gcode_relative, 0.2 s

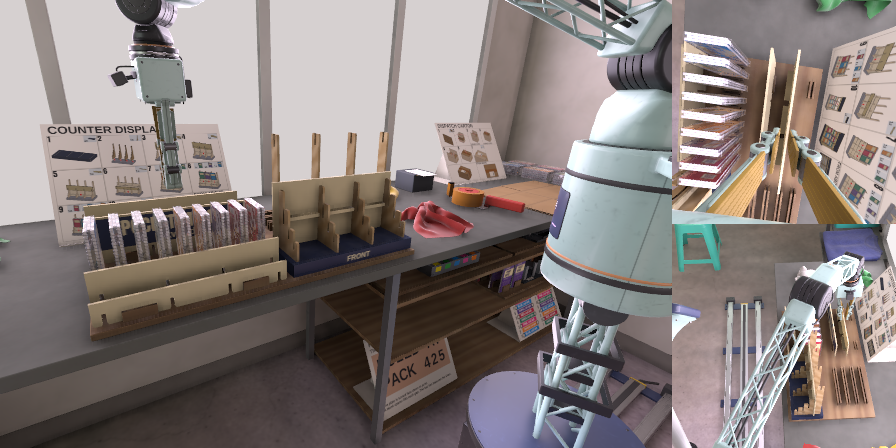R 938 490 171, 0 -3 -100, 87 -49 2, 17. Base. Camera 258 1009 354, 42 -84 -34, -89 -46 4

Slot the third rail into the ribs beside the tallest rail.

G91 G1 X8.1 Y5.3 Z-1.9 A0.0 B0.0 C0.0 S17.5
